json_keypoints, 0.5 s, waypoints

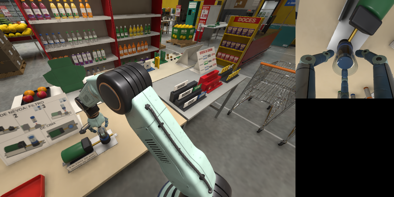R 523 163 122, 0 -1 -100, 100 -1 0, 62, tips 0 -39 146, 33 20 147, -34 20 146. Base. Camera 38 160 718, 61 -45 -65, -59 -80 0
{"arm": {"points": [522.4, 163.2, 242.5, 481.7, 162.9, 122.3, 563.9, 162.1, 122.6], "thumb": [0.0, -39.1, 146.4], "index": [33.4, 19.8, 146.6], "middle": [-34.2, 19.5, 146.5]}, "base": [0.0, 0.0, 0.000]}

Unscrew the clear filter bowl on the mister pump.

{"arm": {"points": [522.9, 162.7, 242.8, 505.2, 199.4, 122.7, 542.0, 126.0, 122.9], "thumb": [0.0, -39.2, 146.4], "index": [34.6, 19.7, 146.6], "middle": [-34.0, 19.9, 146.5]}, "base": [0.0, -0.1, 0.000]}
